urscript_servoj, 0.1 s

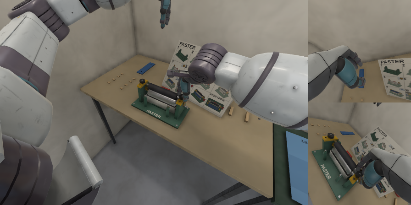R joints 116 9 -89 106 55 -71 61, 604 290 951, -2 1 -100, 75 66 0, 13, tips 11 41 151, 34 75 154, 7 73 152. L joints 131 71 -81 90 64 -87 50, 776 591 1169, 0 0 -100, -82 -57 0, 43, tips 22 -26 153, 34 -90 154, 9 -89 154. Torso joints 396. Base. Head 47 45. Camera 206 59 1348, 48 52 -71, 73 -69 0
servoj([2.0299, 0.1507, -1.5517, 1.8560, 0.9649, -1.2393, 1.0682]) # right
rq_move(228) # right
set_thumb([0.011, 0.041, 0.151]) # right
set_index([0.034, 0.075, 0.154]) # right
set_middle([0.007, 0.073, 0.152]) # right
servoj([2.2931, 1.2339, -1.4059, 1.5682, 1.1214, -1.5183, 0.8813]) # left
rq_move(164) # left
set_thumb([0.022, -0.026, 0.153]) # left
set_index([0.034, -0.090, 0.154]) # left
set_middle([0.009, -0.089, 0.154]) # left
set_torso([0.396])
set_base([0.000, 0.000, 0.0000])
set_head([0.8155, 0.7851])

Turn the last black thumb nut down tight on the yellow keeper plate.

servoj([2.0373, 0.0750, -1.5608, 1.8462, 0.8854, -1.4822, 1.4184]) # right
rq_move(254) # right
set_thumb([0.033, 0.079, 0.135]) # right
set_index([0.030, 0.057, 0.147]) # right
set_middle([0.008, 0.059, 0.146]) # right
servoj([2.2908, 1.2344, -1.4069, 1.5676, 1.1212, -1.5157, 0.8815]) # left
set_thumb([0.022, -0.027, 0.153]) # left
set_index([0.033, -0.090, 0.154]) # left
set_middle([0.009, -0.089, 0.155]) # left
